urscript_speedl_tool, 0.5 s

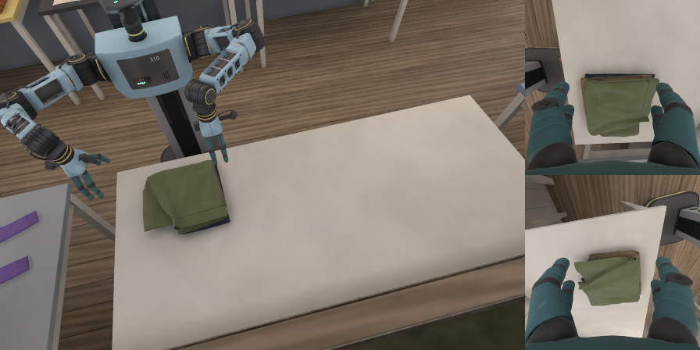R -589 830 524, 20 98 5, -9 -3 100, 112, tips 18 -66 131, 19 66 131, -19 66 131, -19 -66 131. L -203 820 632, 2 100 -9, 29 -9 -95, 112, tips 19 66 131, 19 -66 131, -19 -66 131, -19 66 131. Base. Camera 1041, -5 85 53, 100 6 0

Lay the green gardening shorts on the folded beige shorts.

halt
